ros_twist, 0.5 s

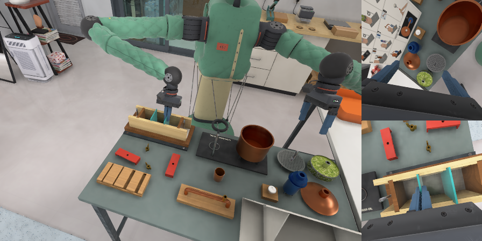R 611 -311 860, 33 -6 -94, -20 -98 0, 3. L 756 248 1043, 34 -2 -94, -94 -11 -34, 110. Base. Camera 1319 -223 1525, -73 -2 -69, -8 99 6

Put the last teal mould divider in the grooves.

right_twist: {linear: {x: 0.001, y: 0.000, z: 0.000}, angular: {x: -0.02, y: 0.00, z: 0.00}}
right_gripper: {position: 0.016}
left_twist: {linear: {x: 0.000, y: 0.000, z: 0.000}, angular: {x: 0.00, y: 0.00, z: 0.00}}
left_gripper: {position: 0.110}
cmd_vel: {linear: {x: 0.000, y: 0.000}, angular: {z: 0.000}}
